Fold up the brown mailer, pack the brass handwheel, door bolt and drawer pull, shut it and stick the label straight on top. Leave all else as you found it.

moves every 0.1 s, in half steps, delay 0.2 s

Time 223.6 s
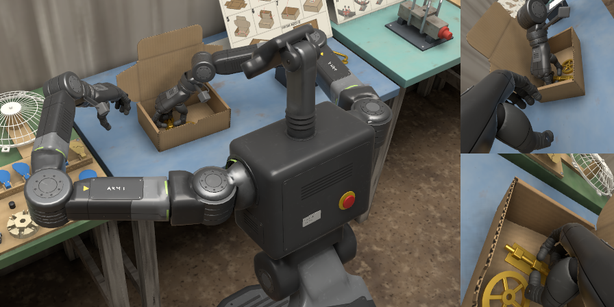C544 R462804585500600500403500476010t517529606i518564608m506545564r490542557l478542551e561741596 L429767551510598514442518421050t515486624i521421625m504420626r488421622l473418609e413735450

Rm500500505r500498504
R504496499m500499504r500498504l500500503
R504480499i500499500m500500502l500500502
R502458499m500500501r500500502l500500502
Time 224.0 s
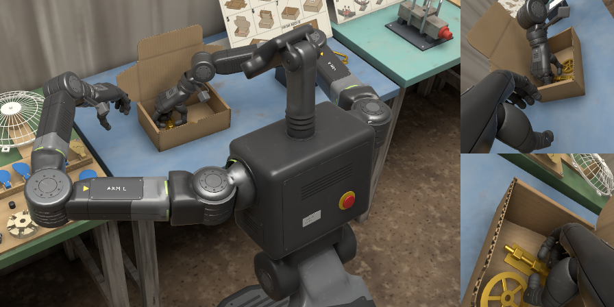C544 R462804585500600500403500476014t517526606i517566608m506544572r490540562l479540557e561741596 L429767551510598514442518421050t515486624i521421625m504420626r488421622l473418609e413735450

R502430499t500502500m500500501r500501501e502462499
R502414499t500503500r500501501e504454499
R502406499l501499501e501454498
R508412500500502500500e508456498
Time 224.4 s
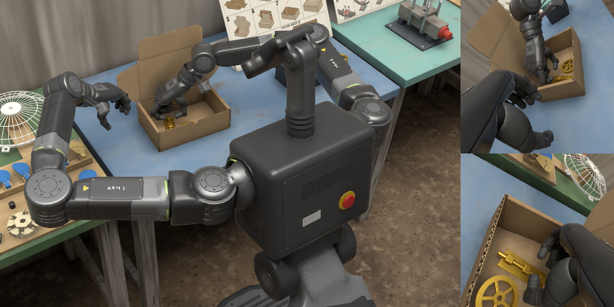C544 R462792585500600500403500476013t517527606i517566608m506543574r490540565l478540559e562733596 L429767551510598514442518421050t515486624i521421625m504420626r488421622l473418609e413735450

R539430508500516500500
R575454517500530500500
R593472530500536500500
R594482541500538500500e591470508
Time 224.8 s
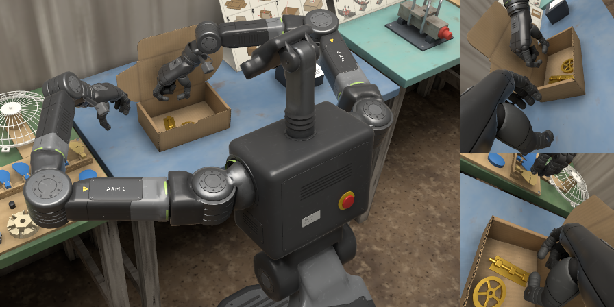C544 R469778587500600500401500487012t517528606i517566608m506543574r490540566l479539560e571724597 L429767551511598514442518421050t515486624i521421625m504420626r488421622l473418609e413735450

R591488546499538498500e590474502
R587490547499538498500e582480498
R588490550500538500500e586486495
R587494551500536500500e581494492
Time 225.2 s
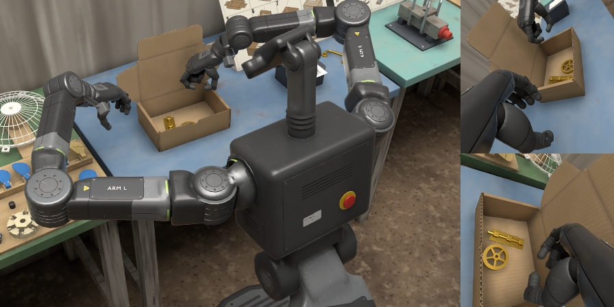C544 R486775594500600500401500512012t517528606i517566608m506543574r490540566l479539560e586719598 L430767551510598515442518421050t515486624i521421625m504420626r488421622l473418609e413735450

R587494553499536498500e578498489
R587494553499538498500e573500486
R585498553499538498500e570504485
R583496554500538500500
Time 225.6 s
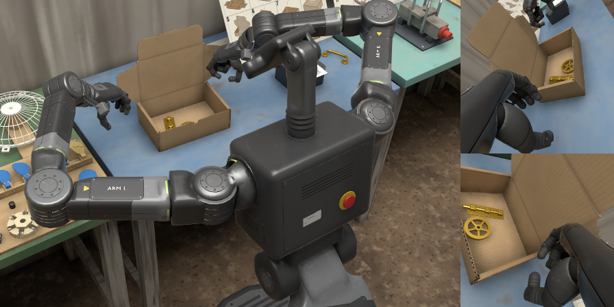C544 R507774606500600500409500541012t517528606i517566608m506543574r490540566l479539560e608717595 L430767551510598514442518421050t515486624i521421625m504420626r488421622l473418609e413735451

R586498555500538500500
R586500555500538500500
R582500556501538498500
R582500558501538498500e546508479
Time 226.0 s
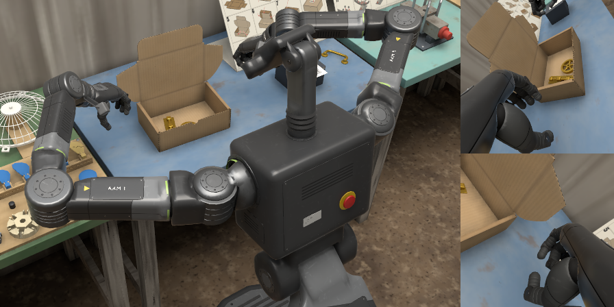C544 R522774616499600500422500562012t517528606i517566608m506543574r490540566l479539560e619719592 L430767551510598514442518421050t515486624i521421625m504420626r488421622l473418609e413735450

R582500558500538500500
R580500557500536500500
R580504557500538500500
R580504559499538498500
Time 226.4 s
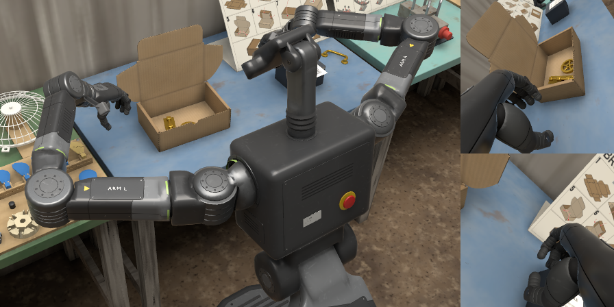C544 R540774628499600500442500581012t517528606i517566608m506543574r490540566l479539560e630723588 L430767551510598514442518421050t515486624i521421625m504420626r488421622l473418609e413735451

R580506559499538498500e525510485
R578506559502538499500e523506485
R578506559502538499500
R578508559502538499500
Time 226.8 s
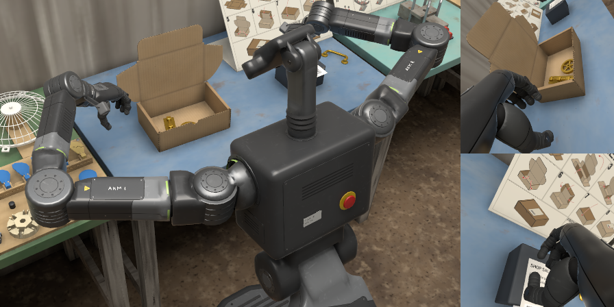C544 R557776641500600499467501594012t517528606i517566608m506543574r490540566l479539560e637726584 L430767551510598514442518421050t515486624i521421625m504420626r488421622l473418609e413735451

R577510560499538498500
R575512562499538498500
R573512563502538499500
R573514561502538499500e493500504
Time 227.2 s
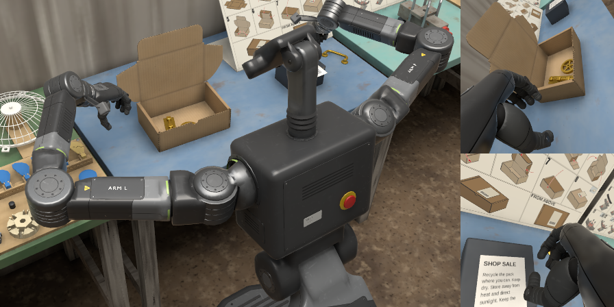C544 R573778654500600499494501600012t517528606i517566608m506543574r490540566l479539560e639728582 L430767551510598514442518421050t515486624i521421625m504420626r488421622l473418609e413735451

R573516561502536499500e486496508
R569520564502538499500e478496517
R565526565500538500500e468498519
R559530565499538498500
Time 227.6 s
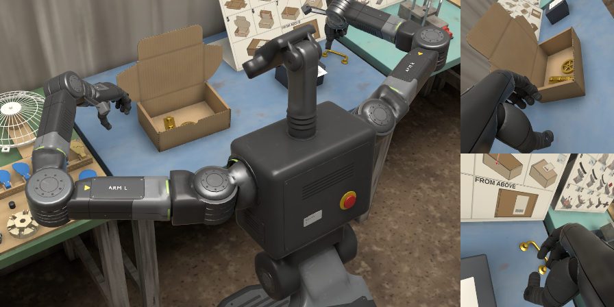C544 R591783669500600500525500597012t517528606i517566608m506543574r490540566l479539560e637729584 L430767551510598514442518421050t515486624i521421625m504420626r488421622l473418609e413735451

R551542565501538498500
R537550560502534499500
R521534538502522499500
hold
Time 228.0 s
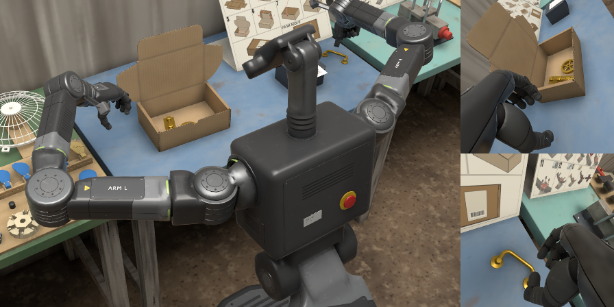C544 R601790681500600499547501588012t517528606i517566608m506543574r490540566l479539560e629729589 L430767551510598514442518421050t515486624i521421625m504420626r488421622l473418609e413735451

hold
hold
hold
hold
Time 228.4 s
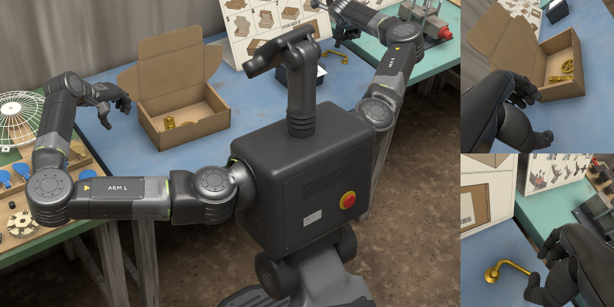C544 R603793684500600500553500585012t517528606i517566608m506543574r490540566l479539560e624731592 L430767551510598514442518421050t515486624i521421625m504420626r488421622l473418609e413735450

R498500499
hold
hold
hold
